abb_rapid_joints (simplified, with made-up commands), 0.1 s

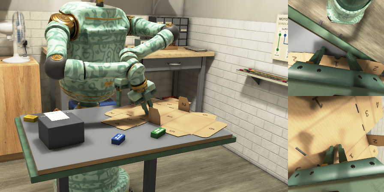R joints 68 42 -73 102 99 -77 -83, 497 -114 34, 9 44 -89, 35 82 45, 15. L joints 99 -4 -111 100 110 -80 121, 333 -79 28, -4 -2 -100, 13 99 -2, 69. Torso joints 277. Base. Camera 1217 -1135 453, -57 78 -27, 80 60 4
T_ROB_R: MoveAbsJ [67.8,42.2,-72.5,102.2,98.6,-76.8,-82.7], v10, fine, tool0;
T_ROB_R: g_MoveTo 14.6;
T_ROB_L: MoveAbsJ [98.6,-4.3,-111.1,100.4,109.9,-80.4,120.6], v10, fine, tool0;
T_ROB_L: g_MoveTo 69.5;
Set_torso [277.4];
Set_base [0.0,0.0,0.0];

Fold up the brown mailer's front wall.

T_ROB_R: MoveAbsJ [66.6,41.3,-72.9,100.3,97.9,-75.8,-84.3], v100, fine, tool0;
T_ROB_R: g_MoveTo 16.3;
T_ROB_L: MoveAbsJ [99.1,-5.7,-111.4,98.0,111.9,-82.4,118.6], v100, fine, tool0;
T_ROB_L: g_MoveTo 69.7;
Set_torso [276.2];
Set_base [0.0,-0.1,0.0];
